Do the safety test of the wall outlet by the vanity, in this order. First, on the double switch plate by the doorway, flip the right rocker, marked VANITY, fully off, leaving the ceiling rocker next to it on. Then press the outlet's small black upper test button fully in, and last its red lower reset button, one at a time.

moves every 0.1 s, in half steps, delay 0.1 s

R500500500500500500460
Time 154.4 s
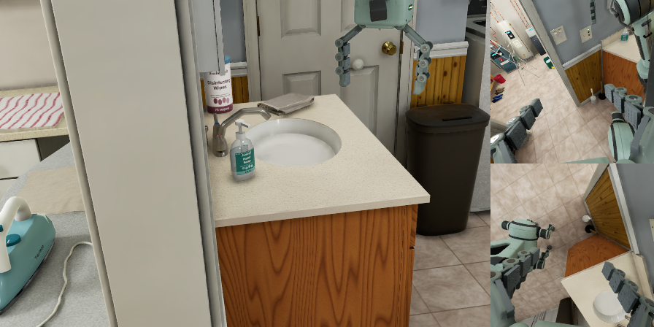C525 R557568474500600500416500554116e630547458 L655567399414546521528510595116e739610351

R486502490498504504460
R463506475492512512460
R439510462489516520500
R424512452487518524460e482510487
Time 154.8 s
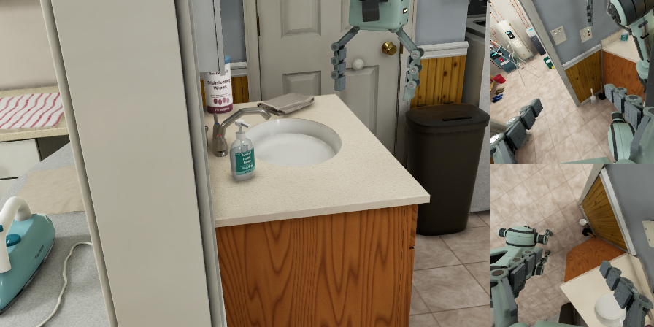C525 R551569470494600496419497559104e629548457 L655567399414546521528510595116e739610351

R416512445485520524460e478510487
R412512445485520524460e475514483
R410514445485520524460e473516479
R408514445485522526460e473518479
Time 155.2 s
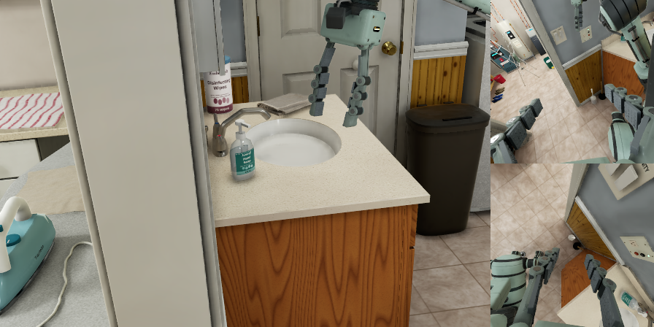C525 R533572458476596489430491571046e623551453 L655567399414546521528510595116e739610351

R406516449485522526461
R406516451485520526500
R407516457485520526500
R411516463485520526500
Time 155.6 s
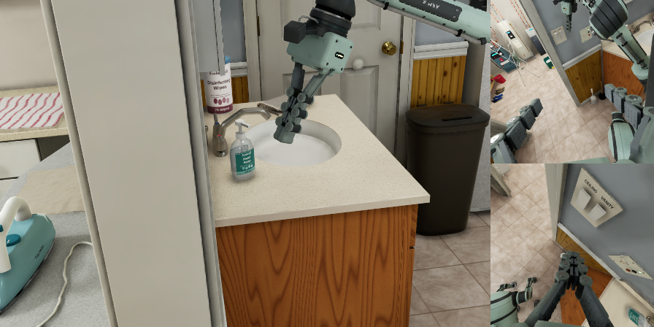C525 R512575447457589484444487582000e616556449 L655567399414546521528510595116e739610351

R421514471485520524500
R431512478487520522500e489518482
R442510484489516520500
R454508491491512516500
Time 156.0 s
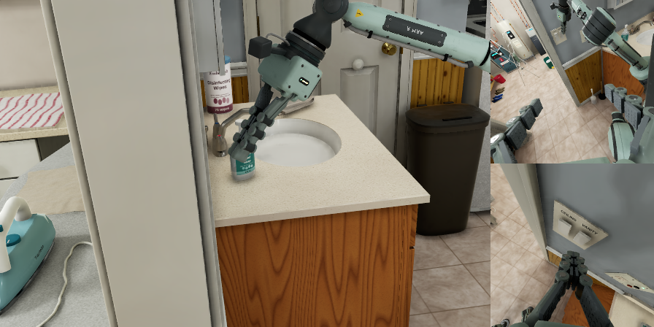C525 R495579441441579484459488591000e611561444 L655567399414546521528510595116e739610351

R466506495496506510500
R474502497
R476500497
R478500497
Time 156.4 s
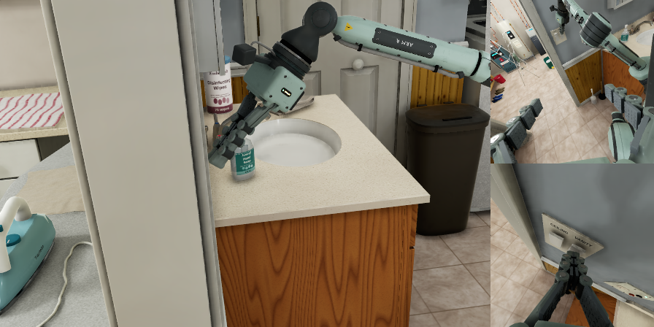C525 R487580440436575484463488592000e606563443 L655567399414546521528510595116e739610351

R484502499
hold
R492502500498502502500
hold
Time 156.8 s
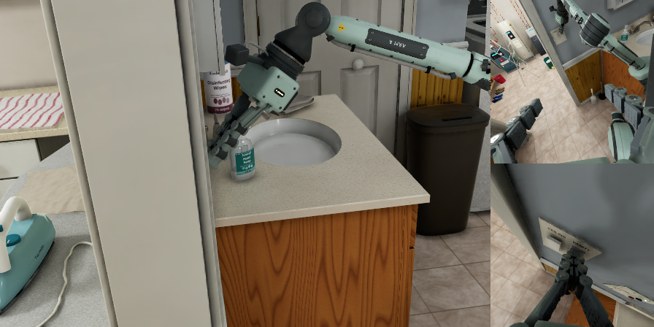C525 R486580440436575484463489592000e604564444 L656567399414546521528510595116e739610351

R492502500500500502500
R502500500
R516500503
R530504515500502500500
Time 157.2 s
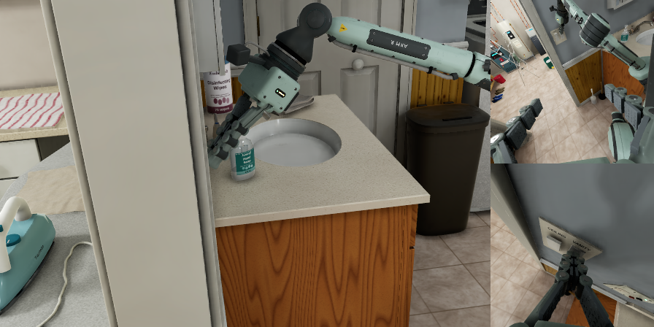C525 R487580440435575484464489593000e605564443 L655567399414546521528510595116e739610351

R539508531500506500500
R538518553500508500500
R530528571500506500500e534484503
R519532583500506498500e520482513
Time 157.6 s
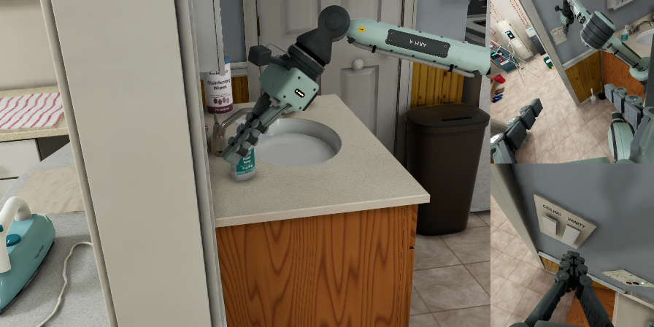C525 R495584451434574486468489594000e616561441 L655567399414546521528510595116e739610351

R511532586500508498500e505486516
R505532586500508500500e497488518
R499534586500508500500e489490522
R495532588500508498500e481488525
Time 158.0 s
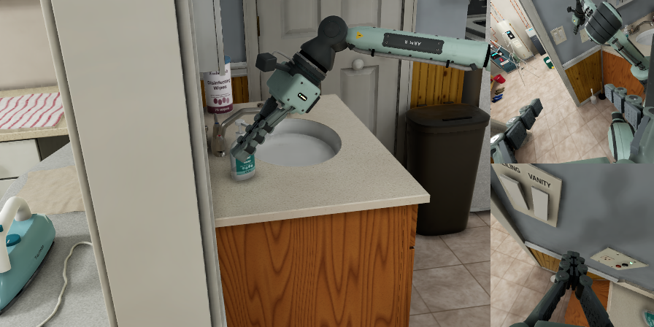C525 R497590468434574489473489596000e616558444 L655567399414546521528510595116e739610351

R491532586502508498500e477490527
R485532586502508500500
R483532584500508500500
R477532581500508500500
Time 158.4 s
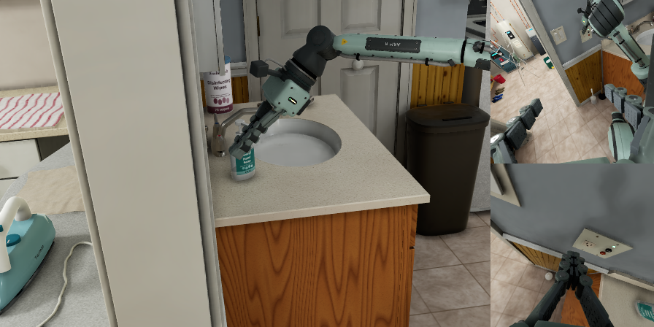C525 R494597487433574493478489597000e611556451 L655567399414546521528510595116e739610351

R473532579500508500500
R468528569500508500500
R466522555500508500500e461506533
R465516539500508500500e463510523
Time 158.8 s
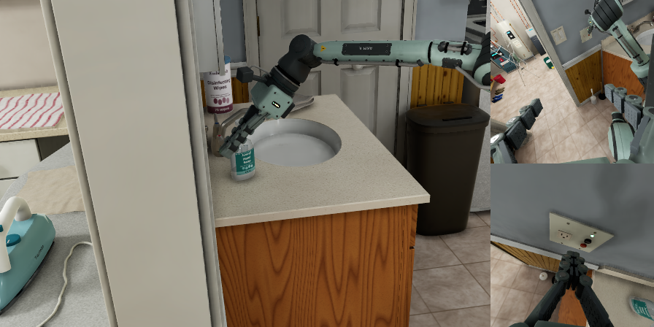C525 R488604504434575497484490598000e602556459 L655567399414546521528510595116e739610351

R463510525500508502500e466514513
R466506511502506502500e472514507
R472502501
R476498497500502500500
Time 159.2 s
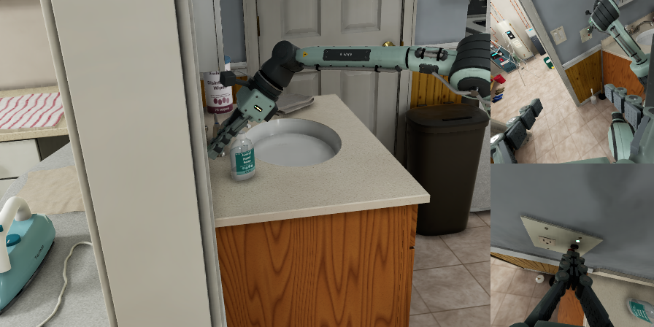C525 R480606508433574500488490599000e594559463 L655567399414546521528510595116e739610351

R478500497
R482500497
hold
hold
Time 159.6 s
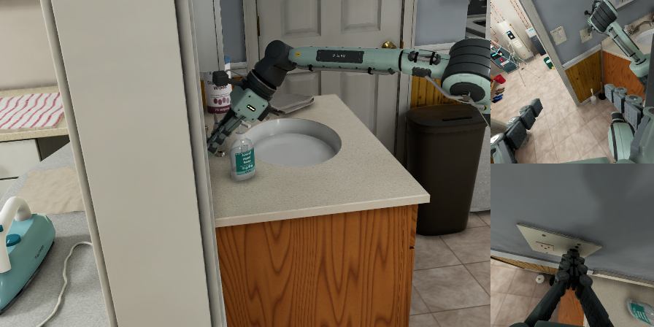C525 R478606508434575500489490599000e591561464 L656567399414546521528510595116e739610351

R502500500
R518502503
R528514503
R526528503
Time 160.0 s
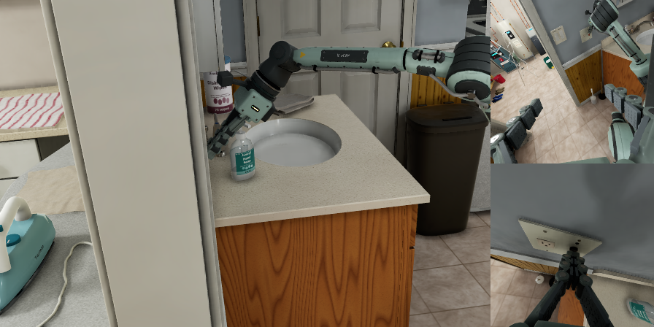C525 R481607508433574500489490599000e594559462 L655567399414546521528510595116e739610351

R508532500
R490528498
R480518497
R476506497
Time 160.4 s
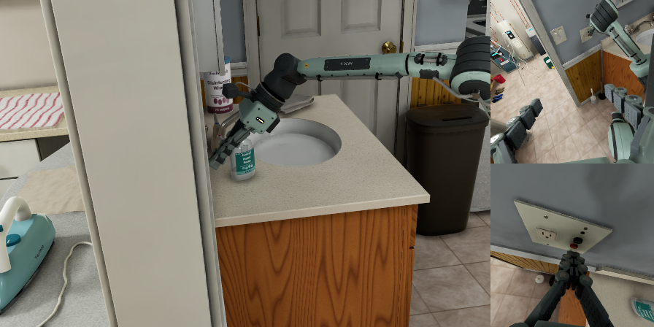C525 R481612508433574500489490599000e594559462 L655567399414546521528510595116e739610351

R476500497
R478500497
hold
R484500499
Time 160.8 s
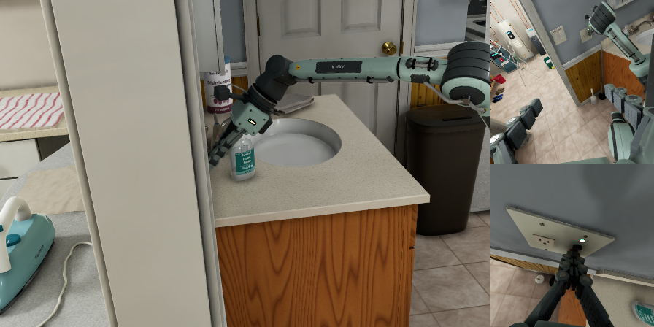C525 R478613508434575500489490599000e590562463 L656567399413546521528510595116e739610351

hold
hold
R510496502
R540492505500500504540e542472495
R568486508500500502540
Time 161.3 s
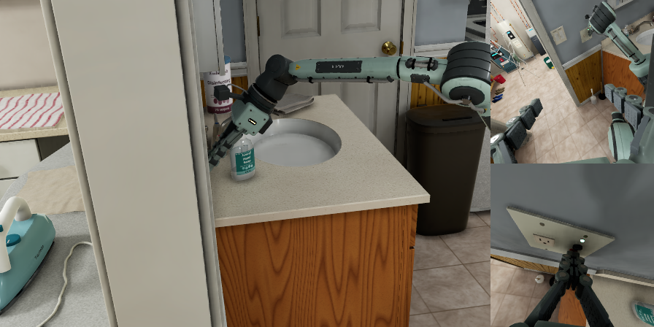C525 R479613508434575500489490599000e591561462 L655567399414546521528510595116e739610351

R584484509500500500540
R580488509500500500540
R570490506500500500540
R556492506500500498540
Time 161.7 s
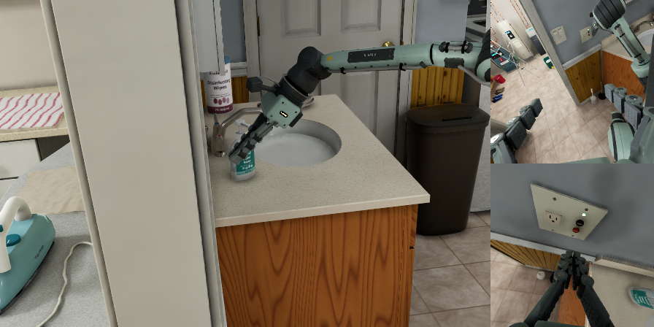C525 R495610510433574500489490599007e604554460 L655567399414546521528510595116e739610351

R540494505500500498540
R520498503500500498540
R506500500500500498540
R500502500500500498540
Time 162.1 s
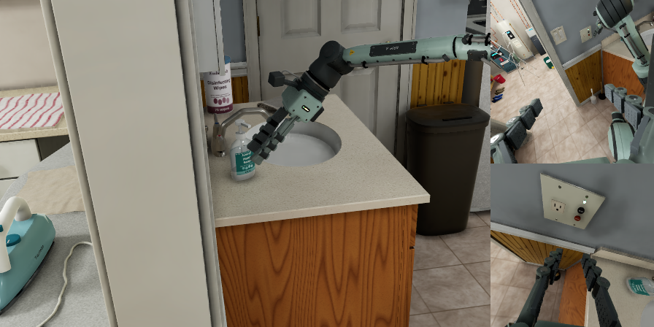C525 R504608511433574500489490599040e611552458 L655567399414546521528510595116e739610351

R500500500500500500540
R500500500500500500540e504496506
R500500500500500500540
R500500500500500500537
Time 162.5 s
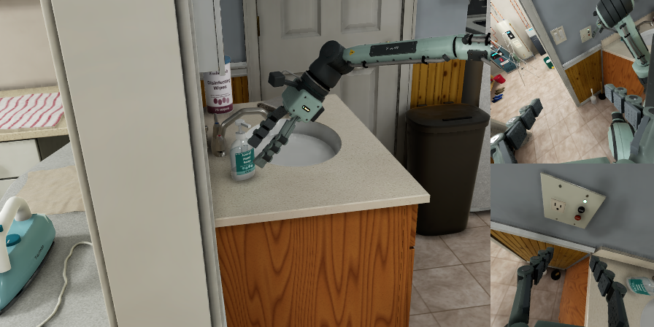C525 R504608511433574500489490599079e611552459 L655567399414546521528510595116e739610351

hold
hold
hold
hold
